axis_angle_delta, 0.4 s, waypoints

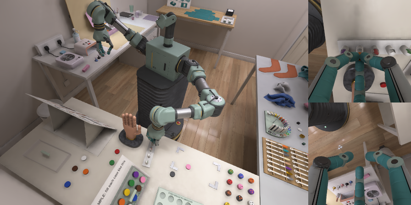R 374 -251 322, 0 0 -100, 74 -67 -1, 28, tips 0 -22 147, 19 11 147, -19 11 146. L 532 312 66, 3 -6 -100, 59 80 -4, 2, tips 0 9 146, 8 -4 146, -7 -4 147. Base. Camera 891 552 844, -55 -40 -73, -63 77 6

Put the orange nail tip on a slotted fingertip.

right position: 0.0 0.0 0.0; rotation: 0.88 -0.48 -0.04 0.1; gripper: 2.8; index: 0.0 0.0 0.0; middle: 0.0 0.0 0.0
left position: 0.6 -1.8 8.7; rotation: -0.07 -0.06 1.00 24.9; gripper: 0.0; thumb: 0.0 -0.1 -0.1; index: -0.2 0.1 0.0; middle: 0.2 0.0 0.0
base: 0.0 0.0 0.0
